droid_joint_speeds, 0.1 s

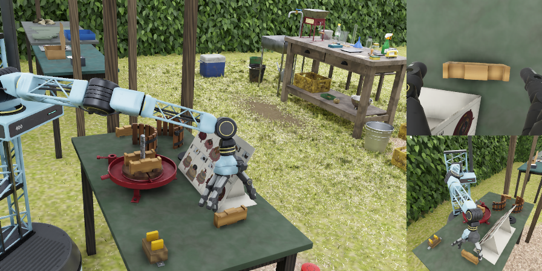R joints 9 83 55 37 105 -67 -22, 1067 38 102, 27 -21 -94, -64 -77 -2, 149, tips 0 -87 176, 30 125 157, 0 85 178, -30 124 157. Torso joints 533. Base. Camera 1347 -1261 909, -28 88 -38, 94 33 6

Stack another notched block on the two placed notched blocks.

[0.00, 0.08, -0.06, 0.11, -0.06, 0.09, 0.22, 0.02, 0.000, 0.000, 0.000, 0.000, 0.000, 0.000, 0.000, 0.000, 0.000, 0.000, 0.000, 0.000, 0.001, 0.000, 0.000, 0.00]
